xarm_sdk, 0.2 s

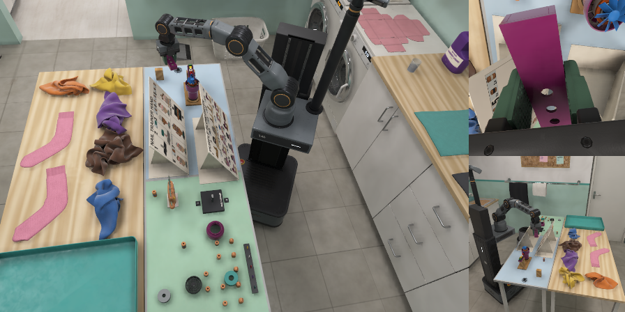R 37 -580 317, 0 -1 -100, -69 73 -1, 34. Base. Camera 1165 12 1347, -55 -10 -83, -29 96 7
arm.set_servo_cartesian([36.8, -579.7, 316.5, -179.7, -0.4, -136.5])
arm.set_gripper_position(304)
base.move(0.0, 0.0, 0.0)

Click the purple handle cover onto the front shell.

arm.set_servo_cartesian([20.1, -575.0, 304.9, -179.7, -0.4, -138.2])
arm.set_gripper_position(225)
